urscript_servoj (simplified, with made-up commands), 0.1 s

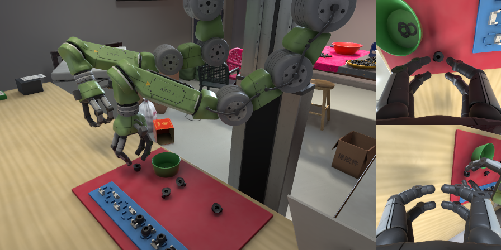R joints 27 -14 85 35 136 158 2, 462 -287 109, -2 43 -90, -2 90 44, 10, tips 18 -13 131, 18 13 131, -18 13 131, -18 -13 131. L joints -41 20 23 70 60 -148 -86, 452 -131 55, 0 0 -100, 99 -13 0, 30, tips 18 23 147, 18 -23 146, -18 -23 146, -18 23 146. Torso joints 691. Base. Camera 808 474 508, -62 -64 -45, -72 70 0
right: servoj([0.4730, -0.2499, 1.4790, 0.6056, 2.3819, 2.7503, 0.0367])
right: rq_move(235)
right: set_thumb([0.018, -0.013, 0.131])
right: set_index([0.018, 0.013, 0.131])
right: set_middle([-0.018, 0.013, 0.131])
right: set_ring([-0.018, -0.013, 0.131])
left: servoj([-0.7239, 0.3498, 0.4022, 1.2207, 1.0529, -2.5855, -1.4999])
left: rq_move(194)
left: set_thumb([0.018, 0.023, 0.147])
left: set_index([0.018, -0.023, 0.146])
left: set_middle([-0.018, -0.023, 0.146])
left: set_ring([-0.018, 0.023, 0.146])
set_torso([0.691])
set_base([0.000, 0.000, 0.0000])

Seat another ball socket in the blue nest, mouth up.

right: set_thumb([0.018, -0.012, 0.131])
left: servoj([-0.7237, 0.3563, 0.3567, 1.2301, 1.0011, -2.5209, -1.5518])
left: rq_move(193)
left: set_index([0.018, -0.024, 0.147])
left: set_middle([-0.018, -0.022, 0.146])
left: set_ring([-0.018, 0.022, 0.146])
set_base([0.000, 0.000, 0.0001])
